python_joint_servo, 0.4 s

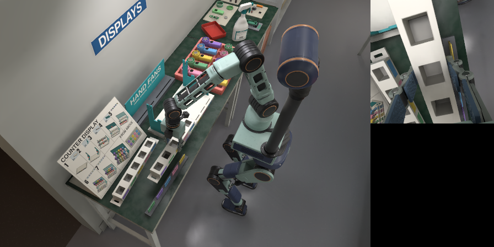R joints -50 19 -6 110 2 50 135, 343 321 123, 1 1 -100, -100 3 -1, 52. Torso joints 292. Base. Camera -27 914 1266, 27 -52 -81, -89 -46 0
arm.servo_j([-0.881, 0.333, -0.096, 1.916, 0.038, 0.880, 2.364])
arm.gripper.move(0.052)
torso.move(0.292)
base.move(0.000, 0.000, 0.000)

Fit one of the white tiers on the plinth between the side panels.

arm.servo_j([-0.750, 0.197, -0.157, 2.126, 0.016, 0.797, 2.181])
arm.gripper.move(0.042)
